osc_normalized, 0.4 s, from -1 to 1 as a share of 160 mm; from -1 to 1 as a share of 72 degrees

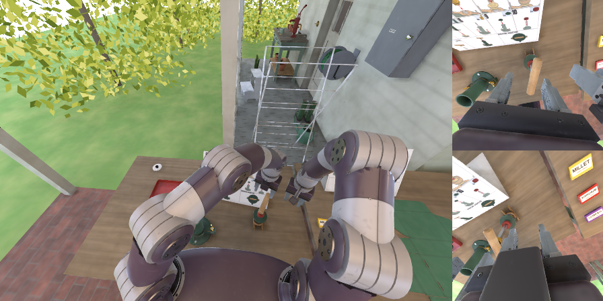R 391 -258 283, 1 1 -100, -41 -91 -1, 46. L 412 -131 306, 1 0 -100, -42 -91 -1, 60. Base. Camera 23 5 961, 69 6 -72, 9 -100 0

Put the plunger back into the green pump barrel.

[-0.001, -0.179, -0.045, 0.000, 0.000, 0.000, 0.03, -0.119, -0.037, -0.110, -0.001, -0.002, -0.035, -0.28, 0.000, 0.000, 0.000]
